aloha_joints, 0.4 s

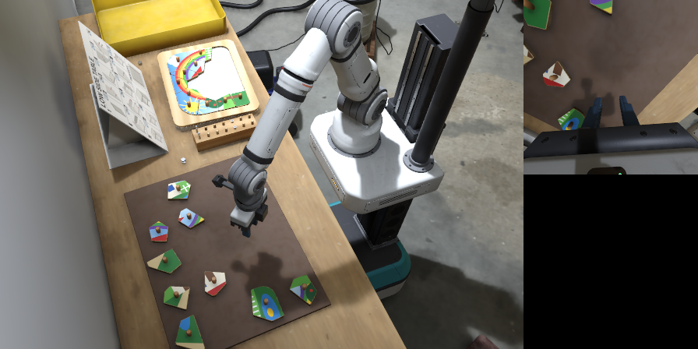R joints -27 23 117 0 40 74, 470 207 982, 1 0 -100, -73 -69 0, 30. Torso joints 543. Base. Camera 652 827 2078, -20 -56 -80, -94 34 -1
[-0.468, 0.404, 2.042, -0.004, 0.689, 1.283, 0.28, 0.543, 0.000, 0.000, 0.000]

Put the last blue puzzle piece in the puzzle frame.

[-0.629, 0.522, 1.834, 0.003, 0.778, 1.439, 0.28, 0.543, 0.000, 0.000, 0.000]
